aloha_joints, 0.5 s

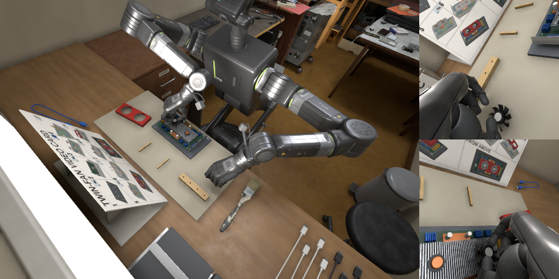R joints 134 9 -107 120 89 -95 142, 417 -28 861, 0 0 -100, 80 -60 0, 9, tips 17 30 106, 18 63 108, 7 44 67, -10 41 59, -21 41 54. L joints 133 76 -117 121 90 -52 12, 477 271 843, -1 0 -100, -83 56 0, 11, tips 17 -29 106, 18 -66 108, 7 -43 74, -10 -40 67, -21 -39 60. Torso joints 141. Base. Camera 786 416 1531, -48 -33 -81, -66 75 9
[2.328, 1.318, -2.042, 2.113, 1.577, -0.908, 0.214, 0.11, 0.017, -0.029, 0.106, 0.018, -0.066, 0.108, 0.007, -0.043, 0.074, -0.010, -0.040, 0.067, -0.021, -0.039, 0.060, 2.347, 0.166, -1.859, 2.090, 1.559, -1.666, 2.471, 0.09, 0.017, 0.030, 0.106, 0.018, 0.063, 0.108, 0.007, 0.044, 0.067, -0.010, 0.041, 0.059, -0.021, 0.041, 0.054, 0.141, 0.000, 0.000, 0.000]

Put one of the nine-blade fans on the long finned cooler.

[2.328, 1.318, -2.042, 2.113, 1.577, -0.908, 0.214, 0.12, 0.017, -0.028, 0.106, 0.018, -0.066, 0.108, 0.007, -0.043, 0.074, -0.010, -0.040, 0.067, -0.021, -0.039, 0.060, 2.338, 0.170, -1.872, 2.098, 1.540, -1.659, 2.491, 0.06, 0.017, 0.031, 0.105, 0.019, 0.060, 0.106, 0.007, 0.044, 0.067, -0.010, 0.041, 0.059, -0.021, 0.041, 0.053, 0.141, 0.000, 0.000, 0.000]
